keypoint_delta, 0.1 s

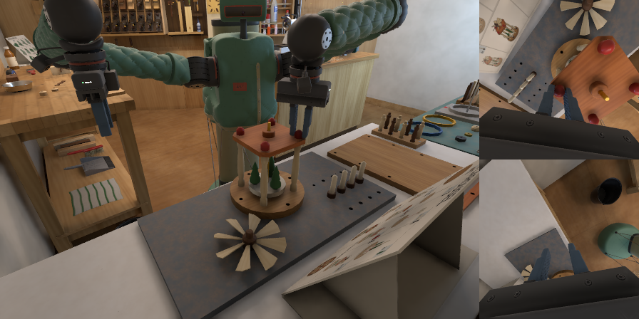R -291 217 527, 0 100 0, -32 0 95, 35. L 141 265 593, 0 100 0, -90 0 44, 20. Camera 1287, -1 50 87, 100 2 0

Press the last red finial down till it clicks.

R500500500500500500500500500 L500503500487499507514499494
